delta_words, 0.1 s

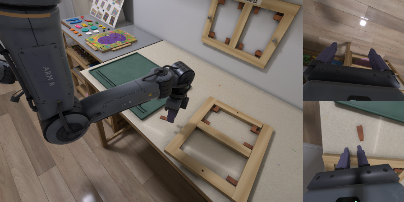R 115 533 463, 0 100 0, 40 0 92, 24. L -538 701 637, 0 100 0, -75 0 66, 94. Base. Camera 1395, 4 69 72, 100 -6 0

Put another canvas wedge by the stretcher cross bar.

R left 28 away 34 ccw 3 B500500500
